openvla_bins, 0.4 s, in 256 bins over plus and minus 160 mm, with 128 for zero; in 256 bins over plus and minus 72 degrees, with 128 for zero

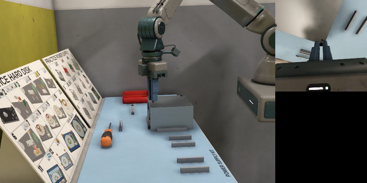R 51 18 919, 4 97 24, 45 20 -87, 8. Base. Camera 369, -3 -97 -24

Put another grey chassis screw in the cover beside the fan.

129 136 128 127 122 127 0 128 128 128
